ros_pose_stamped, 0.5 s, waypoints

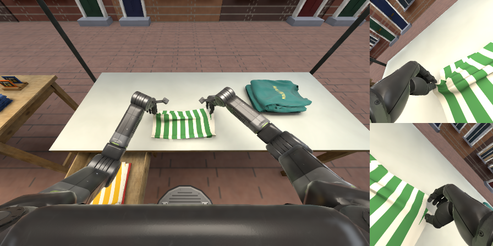R 594 -157 859, -2 0 -100, 99 13 -2, 32, tips 13 23 123, 23 70 126, 3 70 125, -13 68 121, -27 71 110. L 564 185 869, 0 0 -100, -99 -11 0, 0, tips 15 -44 124, 22 -54 127, 4 -45 123, -12 -47 122, -28 -49 109. Base. Head 0 54. Camera 68 0 1446, 58 0 -81, 0 -100 0
right_pose: {position: {x: 0.5943, y: -0.1568, z: 0.8585}, orientation: {x: -0.661, y: -0.750, z: 0.006, w: 0.006}}
right_gripper: {position: 0.0321}
right_thumb: {thumb_x: 0.0127, thumb_y: 0.0229, thumb_z: 0.1234}
right_index: {index_x: 0.0229, index_y: 0.0696, index_z: 0.1262}
right_middle: {middle_x: 0.0028, middle_y: 0.0704, middle_z: 0.1254}
right_ring: {ring_x: -0.0125, ring_y: 0.0680, ring_z: 0.1215}
right_little: {little_x: -0.0275, little_y: 0.0712, little_z: 0.1096}
left_pose: {position: {x: 0.5642, y: 0.1853, z: 0.8691}, orientation: {x: 0.744, y: -0.668, z: -0.001, w: 0.000}}
left_gripper: {position: 0.0000}
left_thumb: {thumb_x: 0.0146, thumb_y: -0.0445, thumb_z: 0.1242}
left_index: {index_x: 0.0223, index_y: -0.0543, index_z: 0.1268}
left_middle: {middle_x: 0.0040, middle_y: -0.0448, middle_z: 0.1229}
left_ring: {ring_x: -0.0125, ring_y: -0.0472, ring_z: 0.1219}
left_little: {little_x: -0.0277, little_y: -0.0488, little_z: 0.1095}
base: {forward: 0.0000, left: 0.0000, turn_left: 0.000}
head: {pan: 0.001, tilt: 0.942}

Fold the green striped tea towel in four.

right_pose: {position: {x: 0.6123, y: -0.1499, z: 0.8505}, orientation: {x: -0.619, y: -0.786, z: 0.011, w: 0.009}}
right_gripper: {position: 0.0323}
right_thumb: {thumb_x: 0.0139, thumb_y: 0.0234, thumb_z: 0.1237}
right_index: {index_x: 0.0219, index_y: 0.0706, index_z: 0.1252}
right_middle: {middle_x: 0.0038, middle_y: 0.0704, middle_z: 0.1254}
right_ring: {ring_x: -0.0125, ring_y: 0.0701, ring_z: 0.1218}
right_little: {little_x: -0.0271, little_y: 0.0725, little_z: 0.1096}
left_pose: {position: {x: 0.5640, y: 0.1854, z: 0.8691}, orientation: {x: 0.744, y: -0.668, z: -0.001, w: 0.000}}
left_gripper: {position: 0.0004}
left_thumb: {thumb_x: 0.0189, thumb_y: -0.0750, thumb_z: 0.1081}
left_index: {index_x: 0.0192, index_y: -0.0330, index_z: 0.1178}
left_middle: {middle_x: 0.0045, middle_y: -0.0419, middle_z: 0.1213}
left_ring: {ring_x: -0.0125, ring_y: -0.0474, ring_z: 0.1218}
left_little: {little_x: -0.0278, little_y: -0.0487, little_z: 0.1094}
head: {pan: -0.001, tilt: 0.941}
